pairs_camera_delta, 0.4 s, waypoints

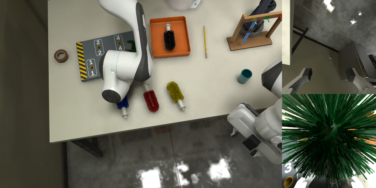R -41 -150 1095, 22 -57 79, 97 19 -13, 33. L 340 162 824, -29 56 78, 67 70 -26, 70. Camera 1013, -6 -37 -93

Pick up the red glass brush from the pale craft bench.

R: position x=+10 y=-6 z=+1 rotation rx=-1.4 ry=-9.7 rz=-25.8 | L: position x=+0 y=+0 z=+0
